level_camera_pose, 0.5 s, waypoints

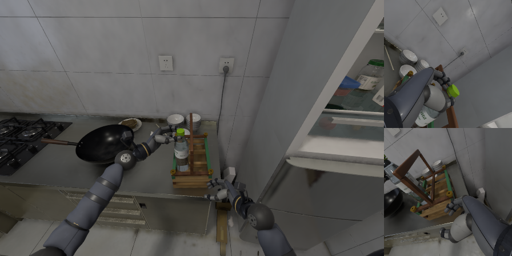R 69 585 314, -83 52 20, 35 21 91, 40, tips 15 20 124, 24 75 125, 6 74 125, -10 40 66, -22 39 59. L -56 409 468, 99 0 12, 12 0 -99, 23, tips 15 -28 124, 23 -67 124, 6 -65 125, -10 -43 56, -22 -42 51. Base. Head -13 39. Camera 721, 0 63 78, 100 0 0
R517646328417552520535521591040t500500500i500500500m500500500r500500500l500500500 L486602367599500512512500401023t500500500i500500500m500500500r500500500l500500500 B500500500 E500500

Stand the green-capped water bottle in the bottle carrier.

Rm499500500 L486605366599500512512500401008t507481494i499510497m500506499l501500500
